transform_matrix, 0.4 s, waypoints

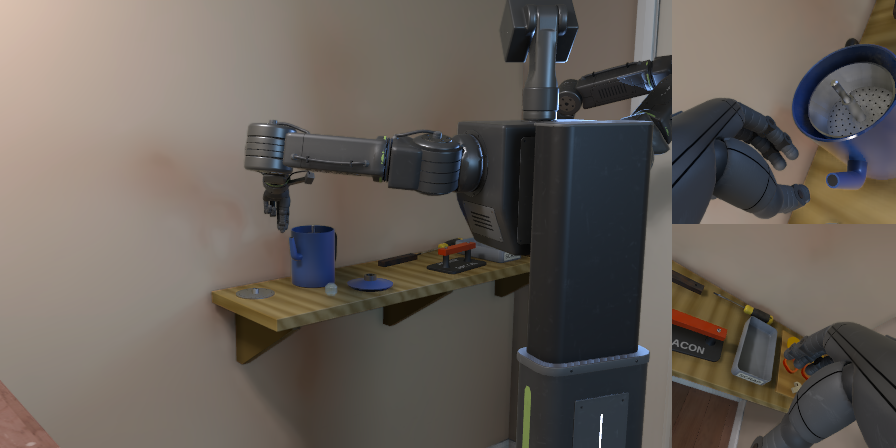R 482 -298 293, 0 0 -100, 100 0 0, 81, tips 13 -10 103, 18 89 104, 3 90 105, -11 90 102, -24 88 86. L 593 354 158, 0 1 -100, -96 28 0, 21, tips 13 -23 105, 20 -57 105, 5 -56 105, -9 -33 55, -18 -33 50. Base. Camera -1156 837 490, 93 -33 -18, -34 -94 0
right matrix: 0.000 1.000 -0.002 0.482 1.000 0.000 0.001 -0.298 0.001 -0.002 -1.000 0.293; gripper: 0.081; thumb: 0.013 -0.010 0.103; index: 0.018 0.089 0.104; middle: 0.003 0.090 0.105; ring: -0.011 0.090 0.102; little: -0.024 0.088 0.086
left matrix: -0.276 -0.961 0.004 0.593 -0.961 0.276 0.006 0.354 -0.007 -0.002 -1.000 0.158; gripper: 0.021; thumb: 0.013 -0.023 0.105; index: 0.020 -0.057 0.105; middle: 0.005 -0.056 0.105; ring: -0.009 -0.033 0.055; little: -0.018 -0.033 0.050
base: 0.000 0.000 0.000

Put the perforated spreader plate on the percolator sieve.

right matrix: 0.000 1.000 -0.001 0.482 1.000 0.000 0.001 -0.299 0.001 -0.001 -1.000 0.292
left matrix: -0.279 -0.960 -0.002 0.568 -0.960 0.279 0.000 0.432 0.000 0.002 -1.000 0.042; index: 0.020 -0.056 0.105; middle: 0.005 -0.057 0.105; little: -0.018 -0.034 0.049
